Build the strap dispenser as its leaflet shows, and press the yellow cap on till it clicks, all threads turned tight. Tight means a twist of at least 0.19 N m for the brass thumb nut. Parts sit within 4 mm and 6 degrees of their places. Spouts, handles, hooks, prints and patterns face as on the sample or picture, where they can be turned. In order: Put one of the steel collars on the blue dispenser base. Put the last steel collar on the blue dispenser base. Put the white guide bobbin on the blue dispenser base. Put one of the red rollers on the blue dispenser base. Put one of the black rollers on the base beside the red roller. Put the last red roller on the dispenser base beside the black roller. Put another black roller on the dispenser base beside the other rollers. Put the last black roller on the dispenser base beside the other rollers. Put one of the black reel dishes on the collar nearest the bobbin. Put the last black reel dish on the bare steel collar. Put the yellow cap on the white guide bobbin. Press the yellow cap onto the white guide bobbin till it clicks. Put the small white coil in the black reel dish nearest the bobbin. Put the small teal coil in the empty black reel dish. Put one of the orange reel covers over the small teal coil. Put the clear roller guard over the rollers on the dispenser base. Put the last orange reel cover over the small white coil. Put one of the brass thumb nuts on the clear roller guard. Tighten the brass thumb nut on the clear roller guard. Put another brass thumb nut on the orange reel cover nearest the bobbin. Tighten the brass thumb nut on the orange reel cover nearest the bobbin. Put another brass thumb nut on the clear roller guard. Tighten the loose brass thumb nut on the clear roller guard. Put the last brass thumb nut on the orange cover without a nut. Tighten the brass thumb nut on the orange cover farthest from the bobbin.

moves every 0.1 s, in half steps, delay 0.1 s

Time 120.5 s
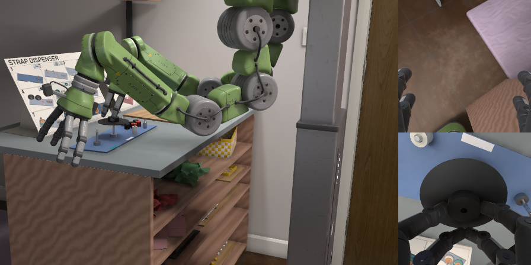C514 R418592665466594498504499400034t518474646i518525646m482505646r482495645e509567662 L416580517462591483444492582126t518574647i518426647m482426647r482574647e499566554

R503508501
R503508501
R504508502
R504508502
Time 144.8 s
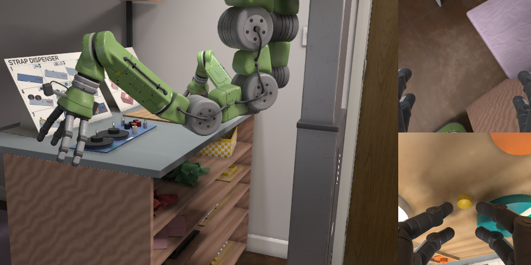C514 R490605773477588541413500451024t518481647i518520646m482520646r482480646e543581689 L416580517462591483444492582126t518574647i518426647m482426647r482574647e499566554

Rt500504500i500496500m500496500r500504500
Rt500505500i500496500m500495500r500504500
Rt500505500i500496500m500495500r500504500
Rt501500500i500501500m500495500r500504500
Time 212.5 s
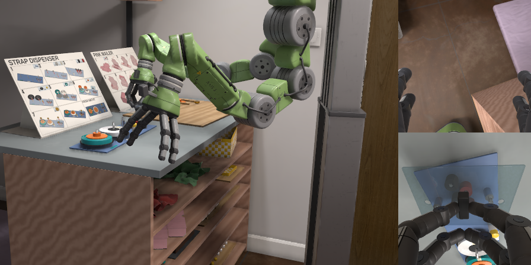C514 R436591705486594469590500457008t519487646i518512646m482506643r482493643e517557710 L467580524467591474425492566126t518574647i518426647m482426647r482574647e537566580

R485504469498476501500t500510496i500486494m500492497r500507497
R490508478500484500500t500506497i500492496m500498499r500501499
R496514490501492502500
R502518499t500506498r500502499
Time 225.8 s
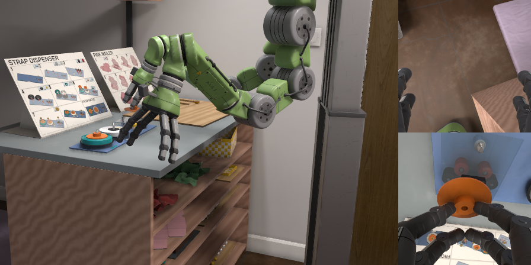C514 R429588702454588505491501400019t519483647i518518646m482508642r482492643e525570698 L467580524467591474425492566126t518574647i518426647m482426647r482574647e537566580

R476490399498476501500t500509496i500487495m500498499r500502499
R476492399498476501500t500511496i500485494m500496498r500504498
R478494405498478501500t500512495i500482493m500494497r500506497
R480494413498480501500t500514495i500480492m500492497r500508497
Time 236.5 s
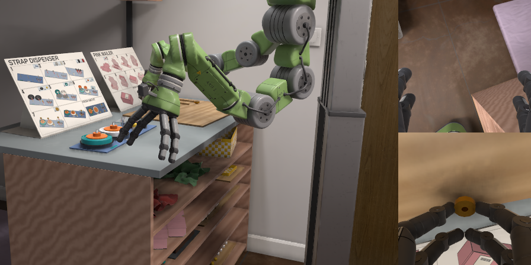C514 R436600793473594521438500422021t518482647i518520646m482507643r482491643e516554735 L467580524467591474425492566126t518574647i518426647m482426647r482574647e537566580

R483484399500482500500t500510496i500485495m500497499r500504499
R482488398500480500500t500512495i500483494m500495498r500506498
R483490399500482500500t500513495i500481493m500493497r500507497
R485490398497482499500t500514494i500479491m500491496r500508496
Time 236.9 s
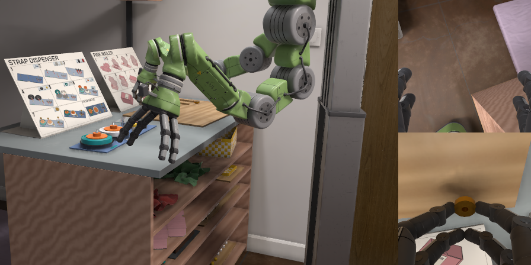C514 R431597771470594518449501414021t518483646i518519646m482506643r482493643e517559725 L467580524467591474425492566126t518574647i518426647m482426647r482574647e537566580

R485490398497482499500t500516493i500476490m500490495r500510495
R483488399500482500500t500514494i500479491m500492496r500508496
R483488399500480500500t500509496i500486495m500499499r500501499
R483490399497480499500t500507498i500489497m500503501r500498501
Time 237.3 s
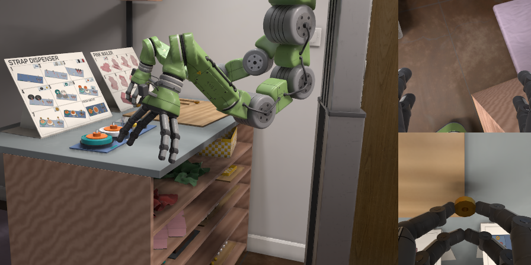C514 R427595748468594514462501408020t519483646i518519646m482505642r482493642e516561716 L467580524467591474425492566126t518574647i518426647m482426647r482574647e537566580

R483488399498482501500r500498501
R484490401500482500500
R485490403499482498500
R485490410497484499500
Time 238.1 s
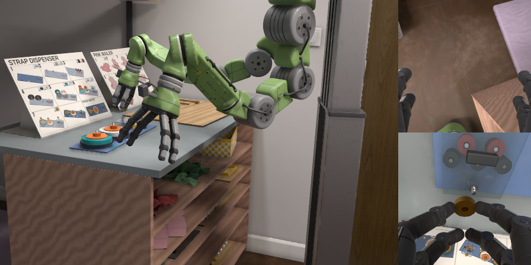C514 R420592710467594506485501401021t519482647i518520647m482508643r482492643e513560702 L467580524467591474425492566126t518574647i518426647m482426647r482574647e537566580

R500518496
R502510503
hold
hold
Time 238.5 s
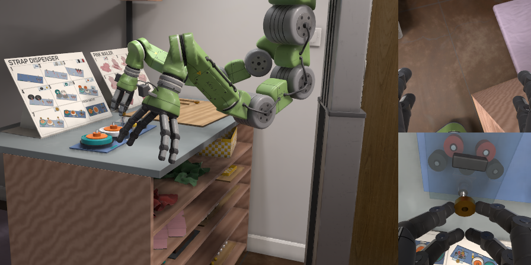C514 R419595708466594505486500401021t518482647i518520647m482508643r482491643e514561701 L467580524467591474425492566126t518574647i518426647m482426647r482574647e537566580

R503498501
hold
hold
R502500503
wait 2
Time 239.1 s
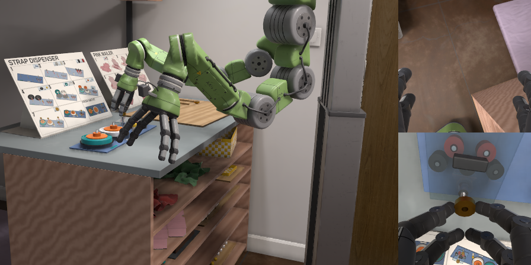C514 R419596709466594505486500401021t519482647i518520647m482508643r482491643e514561701 L467580524467591474425492566126t518574647i518426647m482426647r482574647e537566580

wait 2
R502502503
R502504503
R501504502
R503504501
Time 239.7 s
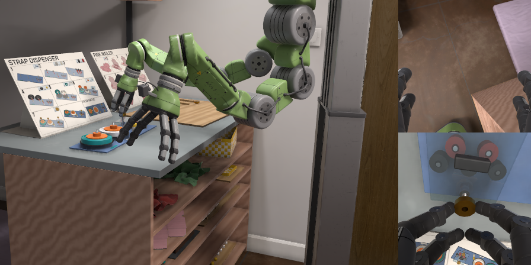C514 R419596709466594505486500401021t519482647i518520647m482508643r482491643e514562702 L467580524467591474425492566126t518574647i518426647m482426647r482574647e537566580

R503504501
R503506501
R501506502
R501504502
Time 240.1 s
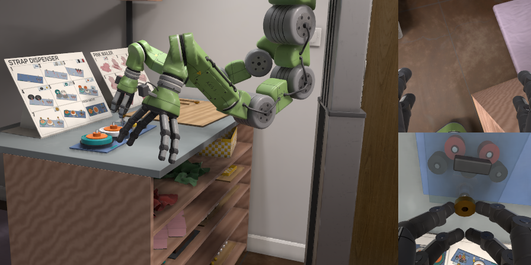C514 R419598709466594505486500401021t518482647i518519647m482508643r482491643e514562702 L467580524467591474425492566126t518574647i518426647m482426647r482574647e537566580

hold
R503500501
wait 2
Rt500504498i500495498
Rt500501500i500499500
R503498501t500499500i500501500m500501500r500499500
Rt500498500i500502500m500502500r500498500
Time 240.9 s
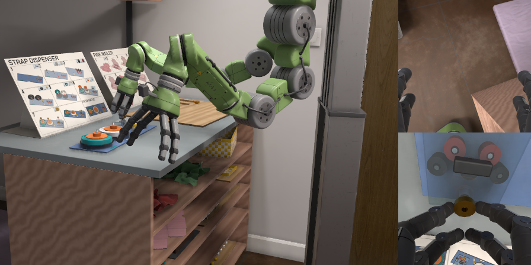C514 R419598709466594505486500401024t519480647i518521647m482508643r482491643e514562702 L467580524467591474425492566126t518574647i518426647m482426647r482574647e537566580

Rt500498500i500502500m500503500r500497500
Rt500497500i500503500m500504500r500496500
Rt500493500i500508500m500513502r500488502
Ri500506500m500514503r500486503
Ri500503500m500512503r500488503
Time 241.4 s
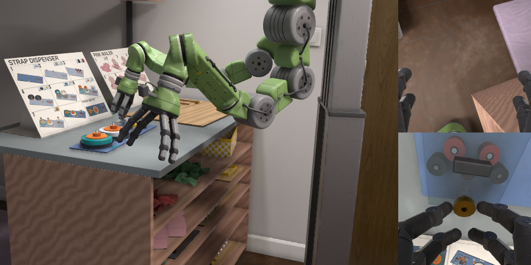C514 R419598709466594505486500401035t519475647i518526647m482517644r482483644e514562702 L467580524467591474425492566126t518574647i518426647m482426647r482574647e537566580

Rm500507502
Rm500504501r500496501
R503500501500496496500r500498500
R504500500498492489500m500502500
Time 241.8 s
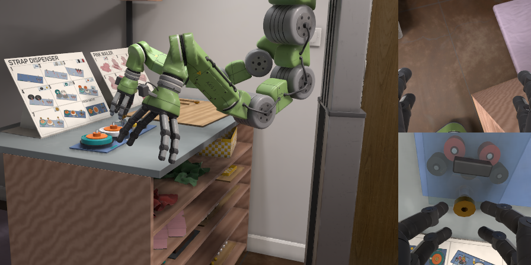C514 R419599709466594504486500401039t519473647i518528647m482526647r482474647e514562702 L467580524467591474425492566126t518574647i518426647m482426647r482574647e537566580

R506502501498486482500r500499500
R508504502499482477500
R510504501500482474500
R509502499502482473500
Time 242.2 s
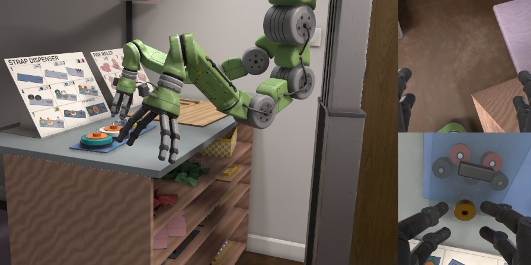C514 R421600708480598501497500400039t519473647i518528647m482527647r482473647e507554703 L467580524467591474425492566126t518574647i518426647m482426647r482574647e537566580

R509500499501484476500
R509500499500486481500
R507500500501490487500
R506500501502486492500t500504500i500497500m500497500r500503500
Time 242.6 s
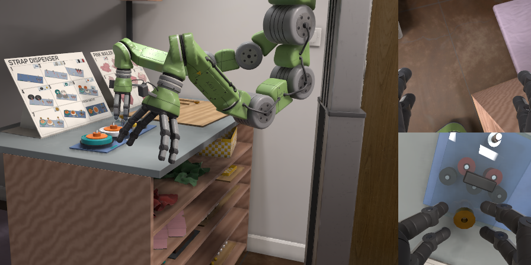C514 R422600708497600499509500400039t519473647i518528647m482528647r482473647e501546703 L467580524467591474425492566126t518574647i518426647m482426647r482574647e537566580

R506500501501454494500t500506500i500491500m500491500r500509500
R503498501500418500500t500506500i500489500m500489500r500507500
R503498501500402500500t500506500i500494500m500495500r500505500
R504500502500400500500t500502499i500498499r500502499
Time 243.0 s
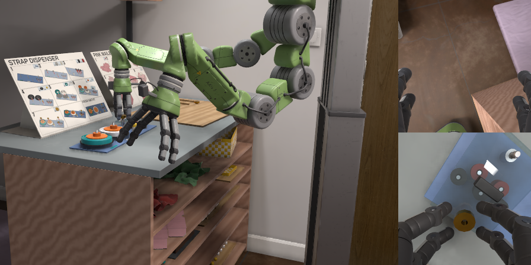C514 R423601708500600500550500414024t519479647i518519647m482519647r482480647e500543703 L467580524467591474425492566126t518574647i518426647m482426647r482574647e537566580

R501498502500400500500t500506498i500493498m500494498r500508498
R503498501500398500500t500503500i500498500m500498500r500502500
R503496501498398501500t500502499i500497499m500497499r500502499
R504500502498398501500t500505499i500493498m500492498r500506498
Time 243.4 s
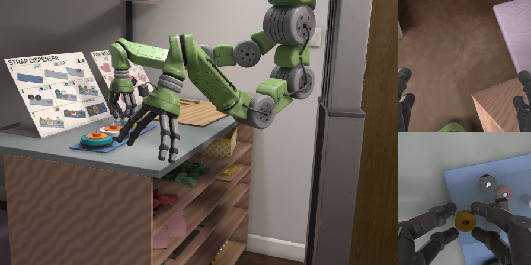C514 R423600708501600500596499473015t519484646i518515646m482516646r482484646e500540703 L467580524467591474425492566126t518574647i518426647m482426647r482574647e537566580

R502498503501398502500t500500501i500501501m500500501r500500501
R503498501500400500500
R503498501500398500500t500497501
R503498501500398500500m500502500
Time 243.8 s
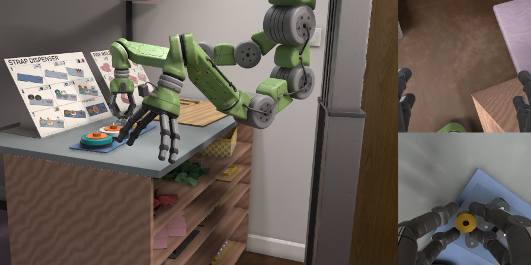C514 R423601708501600500588500548014t519484647i518515647m482515647r482485646e500537703 L467580524467591474425492566126t518574647i518426647m482426647r482574647e537566580

R503498501500400500500i500501500r500499500e498496501
R503498501500400500500
R504498502500398500500e500500500
R504496502498398501500t500503500i500497500m500497500r500503500e500502500
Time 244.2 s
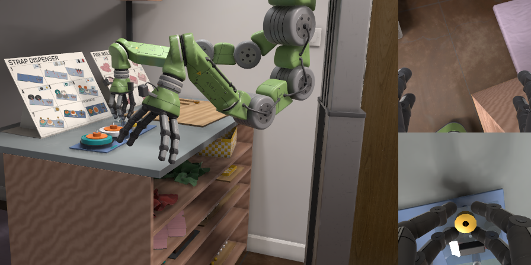C514 R423600708501600500530499595016t519483647i518516647m482516646r482484647e500536703 L467580524467591474425492566126t518574647i518426647m482426647r482574647e537567580

R504500502498398501500t500505500i500495500m500495500r500505500
R503500501500406500500t500505500i500495500r500505500
R503500501500442500500t500505500i500494500m500495500r500505500
R503498501500486500500t500505500i500494500m500495500r500505500
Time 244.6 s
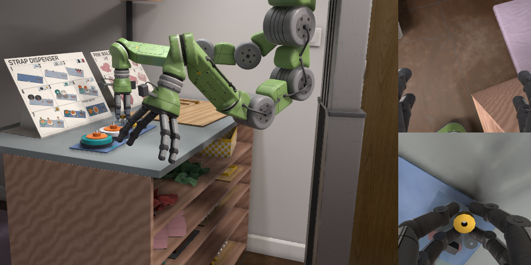C514 R423601708500600500461500592007t519488647i518512647m482512647r482488647e500535703 L467580524467591474425492566126t518574647i518426647m482426647r482574647e537567580

R503498501500542500500t500505500i500494500m500495500r500506500
R503498501500588500500t500505500i500495500m500494500r500506500
R503498501500606500500t500502499i500496498m500496498r500504498
R501498502500610500500t500506497i500490496m500490496r500509496
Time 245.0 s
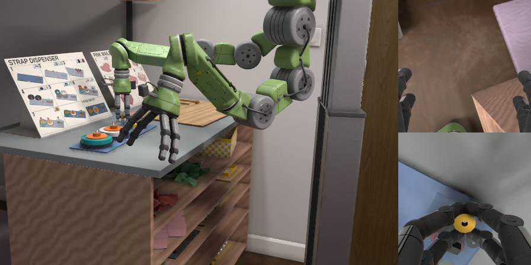C514 R423600708501600500499500600000t519493647i518507648m482508648r482493647e500537703 L467580524467591474425492566126t518574647i518426647m482426647r482574647e537567580

R501498502501610502500t500510495i500485493m500485493r500514493
R501498502501608502500t500511496i500484493m500485493r500514494
R501498502500608500500i500485493
R501498502500608500500r500513494
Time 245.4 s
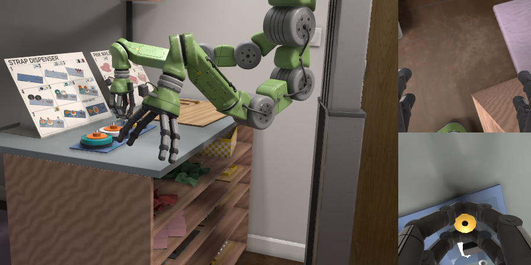C514 R423601708500600500573500568000t519494647i518505647m482507647r482495646e500541703 L467580524467591474425492566126t518574647i518426647m482426647r482574647e537567580

R503498501500610500500t500510495
R503498501501610502500m500485493
R503498501500608500500
R503498501500608500500
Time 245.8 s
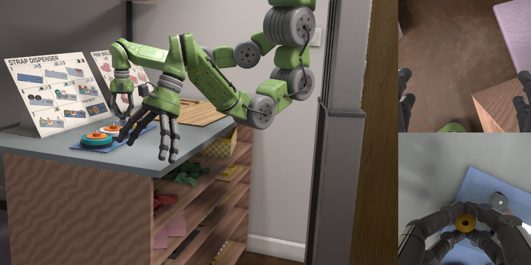C514 R423601708500600500600500492000t519495647i518506647m482507647r482495646e500544703 L467580524467591474425492566126t518574647i518426647m482426647r482574647e537567580

R503498501500608500500
R503498501500608500500
R503498501500610500500
R502498499500610500500
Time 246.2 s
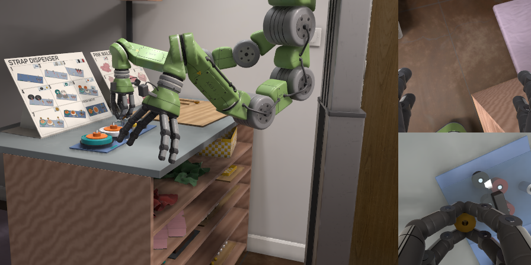C514 R423601708500600500562500422000t519494647i518506647m482507647r482495646e499546703 L467580524467591474425492566126t518574647i518426647m482426647r482574647e537567580

R502498499500608500500
R503498501501608502500
R501498502501608502500
R500498500498608501500
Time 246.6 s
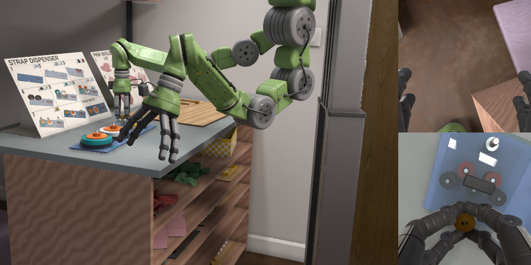C514 R423601708500600500484500401000t519494647i518505647m482507647r482495646e499548703 L467580524467591474425492566126t518574647i518426647m482426647r482574647e537567580

R500498500498608501500
R503498501500610500500
R503498501500610500500m500489495
R503498501500608500500
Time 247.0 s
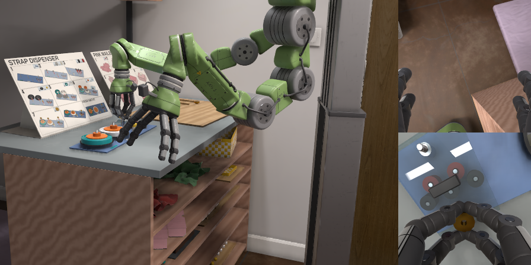C514 R423601708500600500417500445000t519494647i518505647m482503645r482497645e499549703 L467580524467591474425492566126t518574647i518426647m482426647r482574647e537567580

R503498501500608500500
R503498501500604500500
R502498499500578500500t499505497i500491495m500495497r500505497
R502498499501548502500t499496499i500503498m500505500r500494500
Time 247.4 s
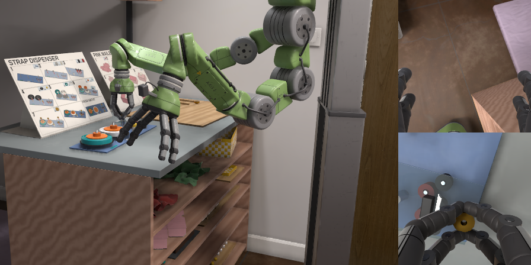C514 R423601708501600500402501519000t519494647i518505647m482503646r482497645e499549703 L467580524467591474425492566126t518574647i518426647m482426647r482574647e537567580

R502498499501522502500t499491500i500510500m500512501r500487501
Rt500491500i500512500m500513501r500486501
Rt500492500i500511501m500511501r500487501
Rt500497500i500505500m500505500r500491501
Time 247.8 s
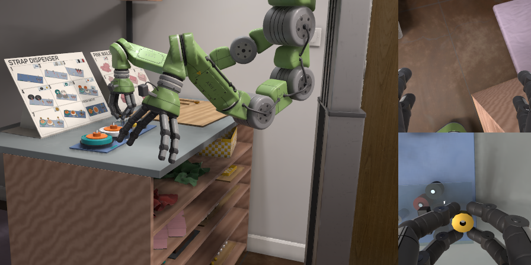C514 R422601708500600501406500534013t519485647i518514646m482514646r482486646e499549703 L467580524467591474425492566126t518574647i518426647m482426647r482574647e537567580

Ri500501500m500501500r500497501
Rt500501500r500502500
R505500504
hold
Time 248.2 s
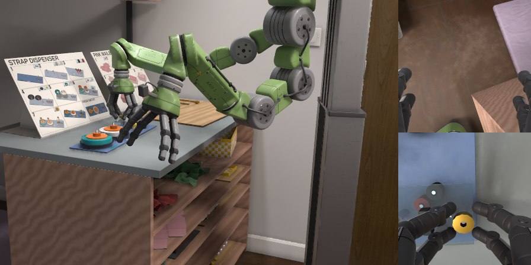C514 R423601708500600501406500533018t519483646i518517646m482517646r482482647e499549703 L467580524467591474425492566126t518574647i518426647m482426647r482574647e537567580

R504498502
hold
hold
R506498501498486501500
R506496501497468499500
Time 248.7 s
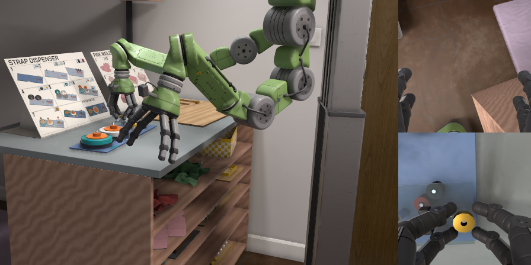C514 R423601708500600500405500532017t519483646i518517646m482517646r482483646e500550703 L467580524467591474425492566126t518574647i518426647m482426647r482574647e537567580

R504496502499438498500
R503498501500412500500
R503500501500402500500
R503498501500398500500
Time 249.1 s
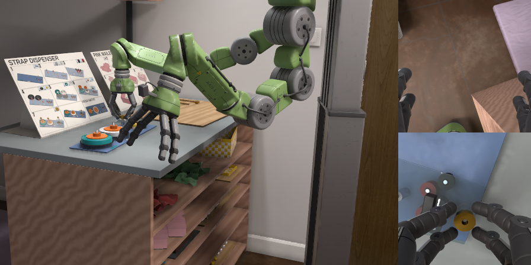C514 R423601708500600500402500480017t519483646i518517646m482517646r482483646e499549703 L467580524467591474425492566126t518574647i518426647m482426647r482574647e537567580

R504498502500398500500
R504498502500398500500
R503498501500398500500
R503498501500400500500
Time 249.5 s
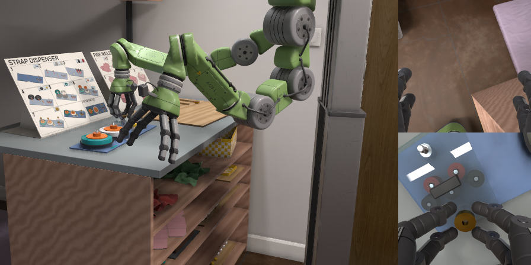C514 R423601708500600500444500417017t519483646i518517646m482517646r482483646e499548703 L467580524467591474425492566126t518574647i518426647m482426647r482574647e537567580

R503498501500398500500
R503500501500398500500
R503498501500398500500
R504498502500400500500
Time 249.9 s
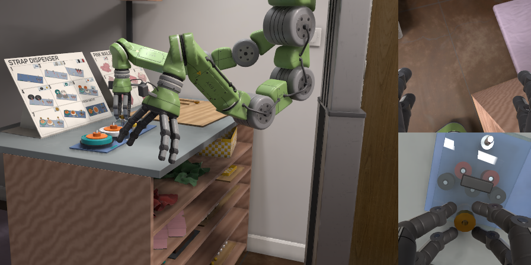C514 R423601708500600500518500402017t519483646i518517646m482517646r482483646e500547703 L467580524467591474425492566126t518574647i518426647m482426647r482574647e537567580

R504498502500400500500
R504498502500398500500
R503498501500398500500
R503498501500398500500
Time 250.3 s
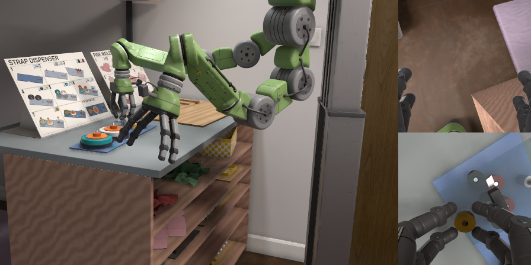C514 R423601708500600501581500441017t519483646i518517646m482517646r482483646e500545703 L467580524467591474425492566126t518574647i518426647m482426647r482574647e537567580

R503498501500398500500
R503498501500400500500
R503498501500398500500
R504498502500398500500
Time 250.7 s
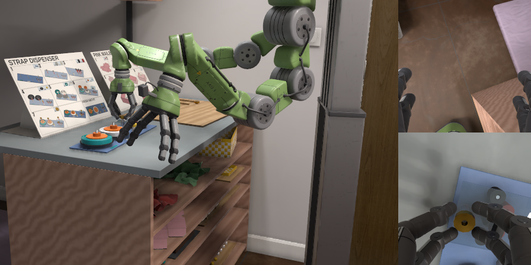C514 R423601708500600501599500515017t519483646i518517646m482517646r482483646e500543703 L467580524467591474425492566126t518574647i518426647m482426647r482574647e537567580

R504498502500400500500
R504500502500398500500t500502500i500498500m500498500r500502500
R503500501498398501500t500505500i500496500m500496500r500505500
R503498501498406501500i500496500
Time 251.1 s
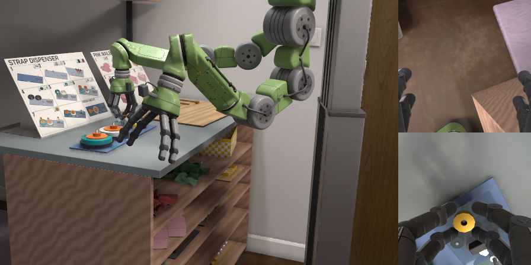C514 R423601708500600501560500580015t519485646i518516646m482516646r482484646e501541703 L467580524467591474425492566126t518574647i518426647m482426647r482574647e537567580

R504498502500442500500t500505500i500496500m500496500r500505500
R503498501500486500500t500505500i500496500m500496500r500505500
R503498501500542500500t500505500i500496500m500496500r500505500
R503498501500588500500t500505500i500496500m500496500r500505500
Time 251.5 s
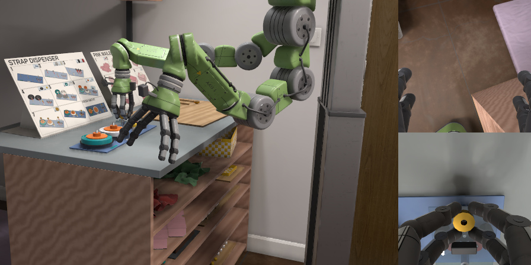C514 R423601708500600500535500594004t519491647i518511646m482511646r482490647e501540703 L467580524467591474425492566126t518574647i518426647m482426647r482574647e537567580

R504498502500608500500t499500500i500496500m500496500r500505500
R504500502500610500500t500499499i500495500m500496500
R504500502500610500500t500502499i500499500m500499500r500502499
R503500501500610500500t500507498i500495498m500495498r500506497
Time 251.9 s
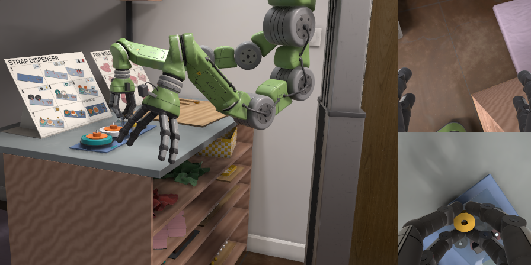C514 R423601708500600500591500541002t518490647i518508647m482508647r482493647e500543703 L467580524467591474425492566126t518574647i518426647m482426647r482574647e537567580

R503500501500610500500t500511496i500491495m500490495r500511494
R504500502500608500500t500511495i500487493m500488493r500514493
R504498502500608500500m500488494
R504498502500610500500
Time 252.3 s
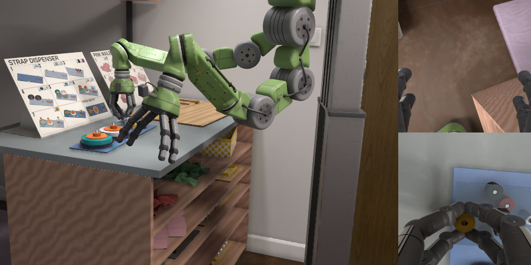C514 R423601708500600500592500460000t519494646i518506645m482506645r482495646e500546703 L466580524467591474425492566126t518574647i518426647m482426647r482574647e537567580

R504498502500610500500i500489495
R504496502500610500500
R504498502500610500500
R504498502500610500500
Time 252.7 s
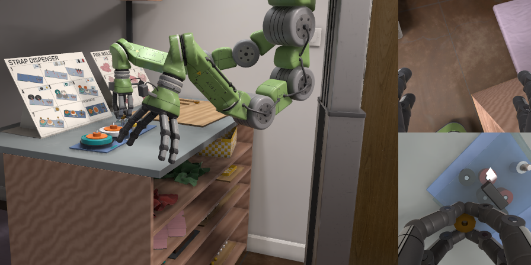C514 R423601708501600500532500405000t519495646i518506646m482507646r482495646e500547703 L467580524467591474425492566126t518574647i518426647m482426647r482574647e537567580

R504496502500610500500
R503498501500610500500
R503498501500610500500
R504498502500608500500
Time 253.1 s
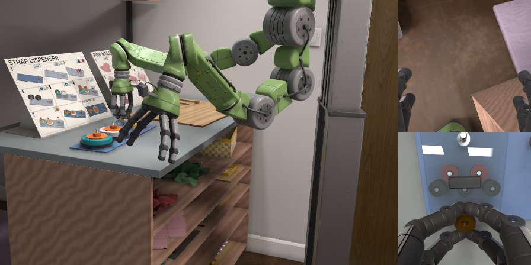C514 R423601708501600500451500413000t519495646i518506646m482507646r482495646e499548703 L467580524467591474425492566126t518574647i518426647m482426647r482574647e537567580

R504498502500610500500
R503498501500610500500
R503498501501610502500
R504498502501610502500
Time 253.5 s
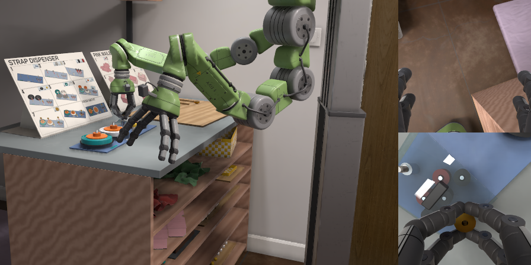C514 R423601708501600500403501477000t519495646i518506646m482507646r482495646e499549703 L467580524467591474425492566126t518574647i518426647m482426647r482574647e537567580

R504498502498610501500
R504498502498604501500t499506498i500492497m500492497r500508497
R504498502500578500500t500501500i500498500m500498500r500501500
R504498502500548500500t500496501i500504501m500504501r500495501
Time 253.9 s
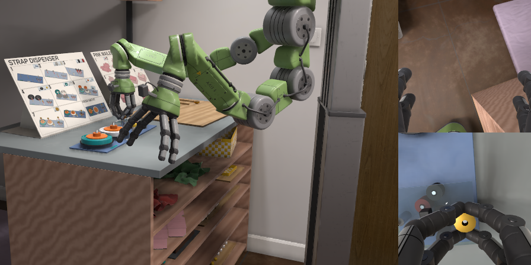C514 R423601708500600499415500553000t519494646i518506646m482507646r482495646e500550703 L467580524467591474425492566126t518574647i518426647m482426647r482574647e537567580

R504498502500524500500t500490500i500510500m500510500r500490500
Rt499490500i500512500r500489500
Ri500512500
R503498501t500498500i500505500m500502500r500496500
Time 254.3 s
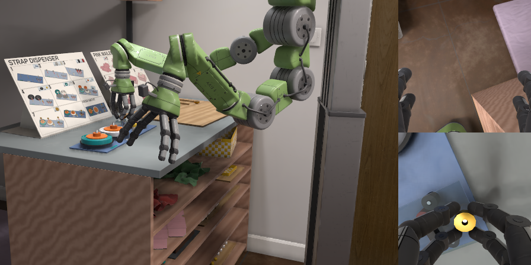C514 R423601708500600500424500566015t518484647i518516646m482515646r482485646e500550703 L467580524467591474425492566126t518574647i518426647m482426647r482574647e537567580

Ri500500501r500499500
Ri500497500
R502498499
hold
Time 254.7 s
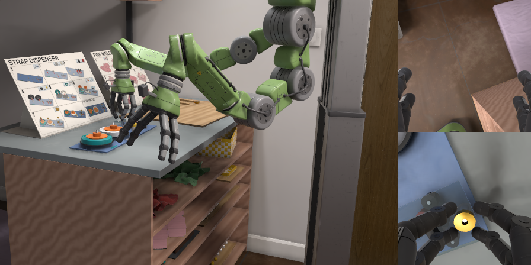C514 R423601708500600499424500565018t519483647i518518647m482516646r482483646e499550703 L467580524467591474425492566126t518574647i518426647m482426647r482574647e537567580

Ri500499500
hold
hold
R504498502500486500500
R504498502501466502500
